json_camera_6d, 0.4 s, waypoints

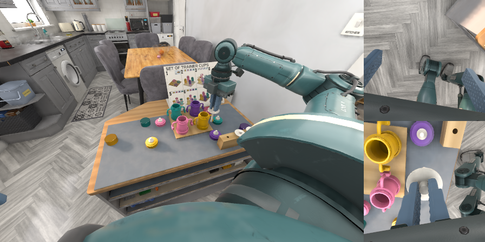R 136 -59 511, 0 76 65, 60 52 -61, 12. L -460 205 244, 0 76 65, 71 -45 53, 110. Base. Head -38 41. Camera 514, 0 -75 -66
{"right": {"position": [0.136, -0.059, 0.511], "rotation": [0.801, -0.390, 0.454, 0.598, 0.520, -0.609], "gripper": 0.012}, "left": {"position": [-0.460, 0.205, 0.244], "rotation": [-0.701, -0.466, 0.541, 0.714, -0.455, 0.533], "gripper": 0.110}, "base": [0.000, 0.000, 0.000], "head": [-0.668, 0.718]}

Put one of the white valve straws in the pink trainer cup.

{"right": {"position": [0.026, -0.083, 0.556], "rotation": [0.801, -0.391, 0.453, 0.598, 0.525, -0.606], "gripper": 0.000}, "left": {"position": [-0.460, 0.205, 0.244], "rotation": [-0.701, -0.465, 0.541, 0.714, -0.456, 0.532], "gripper": 0.110}, "base": [0.000, 0.000, 0.000], "head": [-0.666, 0.718]}
